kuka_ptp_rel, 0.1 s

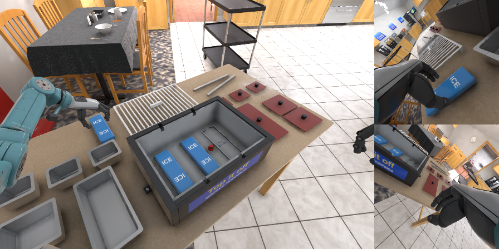R joints 43 58 -20 100 75 -76 -14, 518 -348 184, 2 1 -100, 82 58 2, 20, tips 15 29 124, 24 64 125, 6 64 125. L joints 45 44 -2 45 70 -76 -69, 538 517 42, 3 -2 -100, -80 60 -4, 58, tips 15 -10 124, 21 -83 125, 4 -83 125. Torso joints 316. Base. Head 16 46. Camera 142 22 560, 67 19 -72, 27 -96 0

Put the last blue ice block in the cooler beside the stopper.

R: GRIP(20.6)
L: PTP_REL {A1 0.56, A2 -0.58, A3 -0.22, A4 -1.88, A5 -0.16, A6 0.79, A7 -1.31}
L: GRIP(66.6)
